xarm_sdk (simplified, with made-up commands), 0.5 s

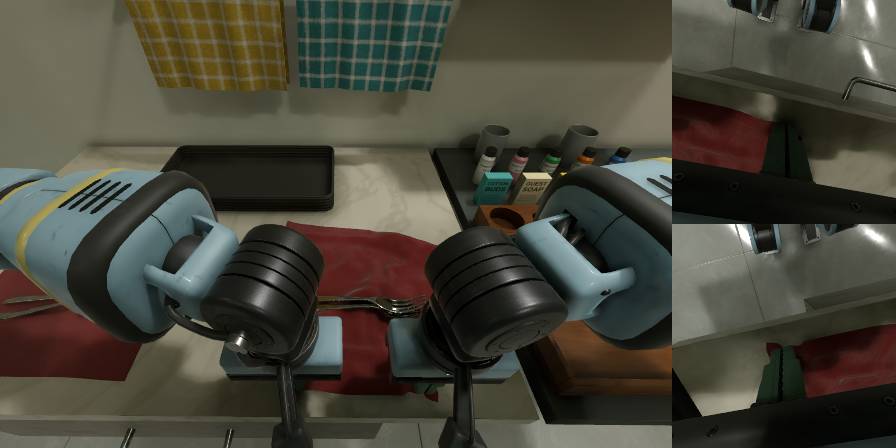R 341 -109 814, 0 0 -100, 1 100 0, 2. L 344 51 813, 0 0 -100, 0 100 0, 2. Base. Head 0 45. Camera 228 0 1203, 71 0 -71, 0 -100 0
right.set_servo_cartesian([341.4, -109.3, 813.7, -179.9, 0.1, 179.6])
right.set_gripper_position(13)
left.set_servo_cartesian([344.1, 50.5, 813.3, 179.8, 0.1, -179.9])
left.set_gripper_position(13)
base.move(0.0, 0.0, 0.0)
head.move(0.1, 44.9)

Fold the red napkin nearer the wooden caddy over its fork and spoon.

right.set_servo_cartesian([356.1, -111.8, 835.2, -179.7, -6.7, 177.4])
right.set_gripper_position(0)
left.set_servo_cartesian([361.5, 46.9, 837.2, 179.5, -7.0, -181.8])
left.set_gripper_position(0)
base.move(0.0, -0.1, 0.0)
